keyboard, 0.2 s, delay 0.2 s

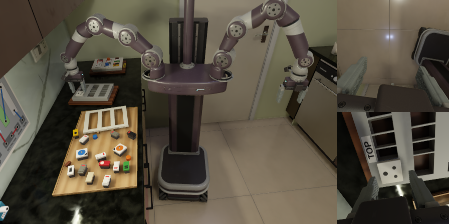R -568 689 1137, 1 100 0, 100 -1 -1, 59. L 611 632 915, 0 100 0, -100 0 6, 94. Base. Camera 770, -1 61 79, 100 2 0

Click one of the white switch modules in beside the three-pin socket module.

R> d16 s44 q8 L> s1
